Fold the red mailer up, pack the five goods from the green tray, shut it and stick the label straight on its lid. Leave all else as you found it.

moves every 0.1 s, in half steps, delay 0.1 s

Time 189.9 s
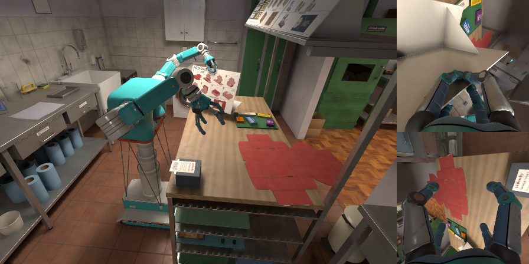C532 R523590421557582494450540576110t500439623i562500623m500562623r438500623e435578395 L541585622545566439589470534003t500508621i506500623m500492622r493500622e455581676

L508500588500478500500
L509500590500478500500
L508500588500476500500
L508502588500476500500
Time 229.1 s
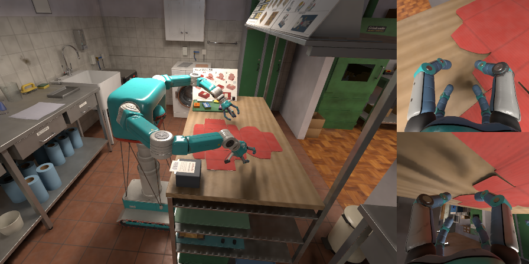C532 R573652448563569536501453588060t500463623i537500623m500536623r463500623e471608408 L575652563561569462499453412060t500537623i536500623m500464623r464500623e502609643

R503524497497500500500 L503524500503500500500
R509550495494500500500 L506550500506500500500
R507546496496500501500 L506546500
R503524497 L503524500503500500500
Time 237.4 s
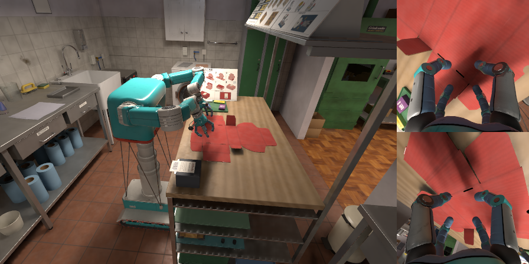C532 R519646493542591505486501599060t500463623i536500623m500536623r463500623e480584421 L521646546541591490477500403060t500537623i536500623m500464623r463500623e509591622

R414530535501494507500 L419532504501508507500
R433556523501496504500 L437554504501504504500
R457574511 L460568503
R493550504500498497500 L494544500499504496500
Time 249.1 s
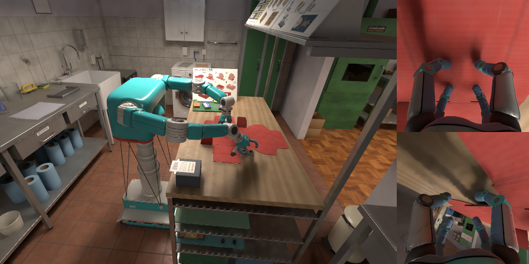C532 R583658468566572520493479598060t500463623i537500623m500536623r463500623e486601425 L555664530500600500423500436060t500537623i537500623m500463623r463500623e510604586

R504454529495502504500
R505460533489504509500
R507468539484506509500e520464551
R505476543482508507500 Lt500500501
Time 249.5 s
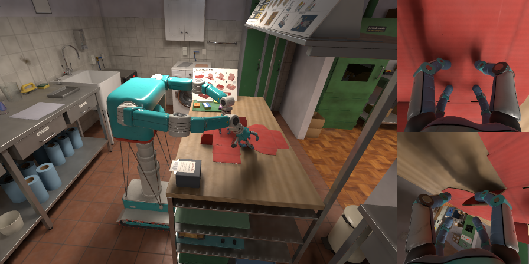C532 R585650475564575516495483598060t500463623i537500623m500536623r463500623e489597431 L555664530500600500423500436060t500537622i537500623m500463623r463500623e510604586

R505482546483506504500
R506488550481498503500
R506496550484490500500
R506504550494486500500 Lr507500501
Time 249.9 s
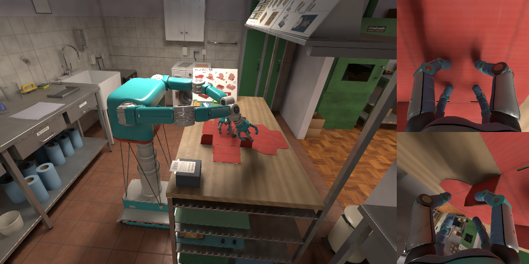C532 R586646484562578504497497600060t500463623i537500623m500536623r463500623e493591443 L555664530500600500423500436060t500537623i537500623m500463623r463500623e510604587

R505512549499480498500i499500499
R504518544500474494500
R501524538502470490500
R499526530504468489500
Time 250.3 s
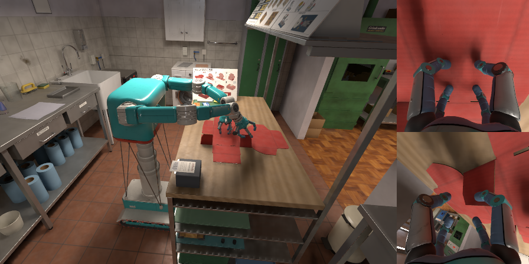C532 R586648495562577511482500598060t500463623i536500623m500536623r463500623e495594448 L555664530499600500423500436060t500537623i537500623m500463623r463500623e510604586

R500528524504468489500
R500530518505468490500i501500500e497526484
R500528513505474493500i502500501 Li504500502
R501524507502486496500
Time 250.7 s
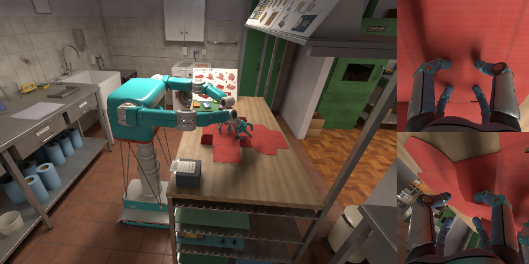C532 R586654502563572529459500591060t500463623i535500622m500536623r463500623e495600445 L555664530499600500423500436060t500537623i537500623m500463623r463500623e510604586

R502524506500494500500
R504520505500496500500i502500501 Lt500501499
R503498497500504503500
R502466487498518507500i504500501 Lt500500499
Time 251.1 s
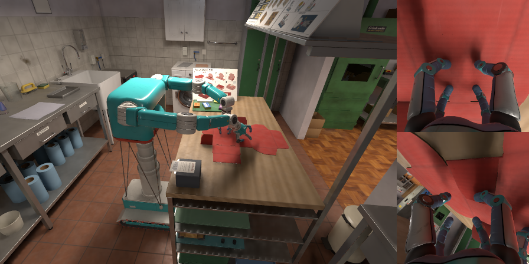C532 R586658503562570534452500588060t500463623i534500623m500536623r463500623e495604445 L555664530500600500423500436060t500537623i537500623m500463623r463500623e510604586

R504448480498526507500i504500501 Lt500500501r507500500
R503460479498524507500
R503478479498520507500i502500500 Li505500501
R504482480498518507500i501500500
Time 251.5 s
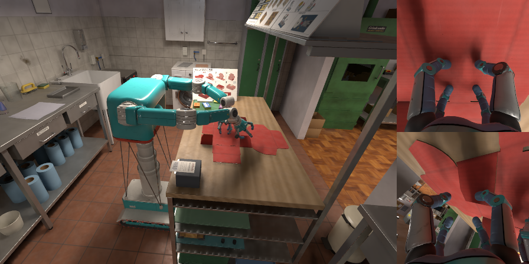C532 R586650499563574523466500594060t500463623i538500624m500536623r463500623e495597446 L555664530500600500423500436061t500537623i537500623m500463623r463500623e510604586

R504482480497518505500i499500499
R503482482497518505500 Lt500499500
R503486479500516506500
R502492475500514506500 Lt500499499
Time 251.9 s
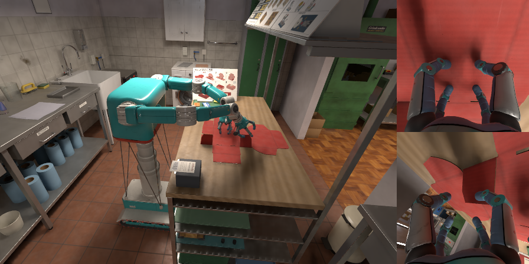C532 R586646495563577513479500598060t500463623i537500623m500536623r463500623e495593447 L555664530500600500423500436061t500537624i537500623m500463623r463500623e510604586

R502494469500514506500
R502496469500512506500
R501496470500512506500
R502496472501512504500e496488495 Lr507500500
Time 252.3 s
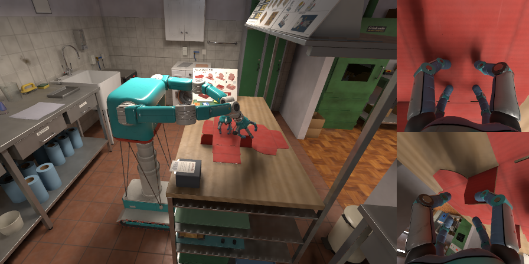C532 R586645488560580506491500600060t500463623i537500623m500536623r463500623e494592445 L555664530500600500423500436060t500536623i537500623m500463623r463500623e510604586

R500502463500512503500
R498512449498510501500
R499516453498506501500
R502510477
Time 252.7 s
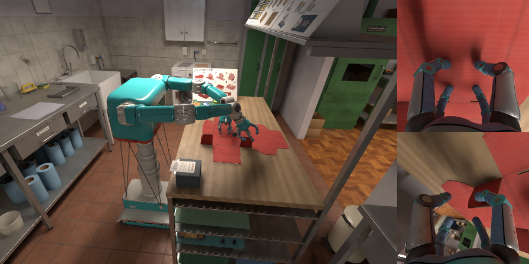C532 R585645480559580501498500600060t500463623i537500623m500536623r463500623e493591442 L555664530500600500423500436060t500536623i537500623m500463623r463500623e510604586

hold
hold
hold
R502500499 Lr507500500
R497496500t500504500i496500500m500496500r504500500
